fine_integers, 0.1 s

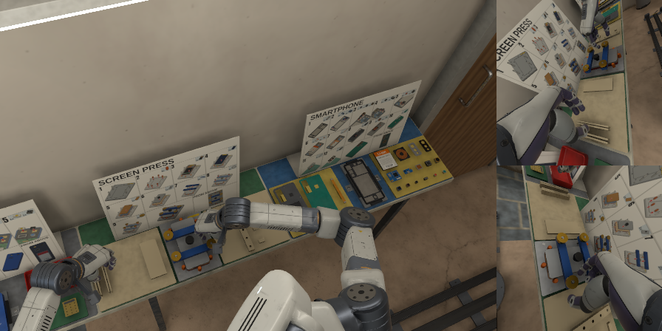R 471 -55 76, -15 -15 -98, 69 69 -21, 28, tips 15 17 124, 15 76 126, 7 44 74, -9 40 66, -21 39 59. L 479 265 119, 0 0 -100, -57 82 0, 26, tips 15 -26 124, 24 -68 125, 7 -67 125, -10 -41 66, -21 -39 59. Base. Camera -12 158 1404, 44 -27 -86, -40 -91 8
47077,-5487,7579,-11660,-28126,2998,2819,1472,1689,12448,1481,7618,12578,665,4397,7387,-949,3982,6634,-2142,3910,5945,47869,26550,11852,9452,-29926,-11,2626,1461,-2623,12443,2376,-6759,12533,673,-6741,12476,-1027,-4065,6565,-2122,-3941,5934,0,0,0

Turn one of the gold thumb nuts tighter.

47075,-5486,8879,-11646,-28121,2999,2854,1483,1674,12447,1475,7605,12579,662,4398,7398,-950,3985,6648,-2091,3939,5863,47851,26541,11845,9453,-29928,-13,2616,1468,-2631,12444,2374,-6764,12531,682,-6714,12476,-1032,-4065,6537,-2088,-3946,5942,-1,-5,-1
